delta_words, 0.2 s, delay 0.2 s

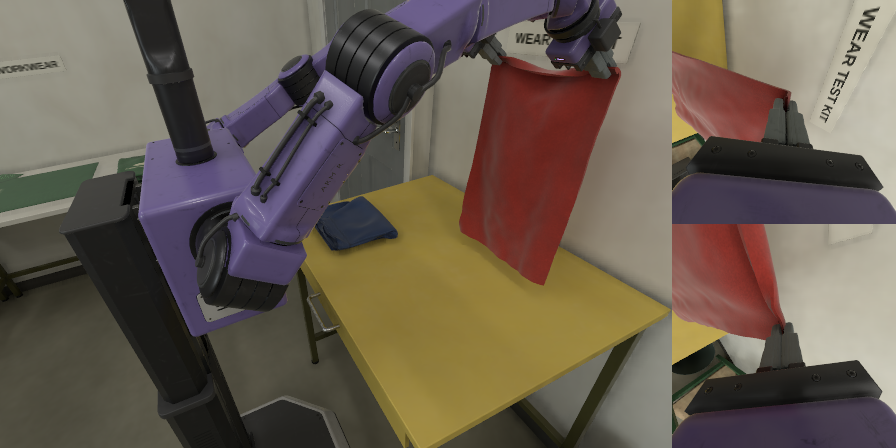R 457 130 661, 72 61 32, 56 -79 25, 4. L 360 130 884, 72 61 32, 56 -79 24, 6. Base. Camera 1502, -4 53 85, 100 8 0

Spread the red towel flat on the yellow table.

R right 7 down 5 away 3 tipaway 0 close 2 L right 7 down 4 away 3 tipaway 0 open 1 B587500501
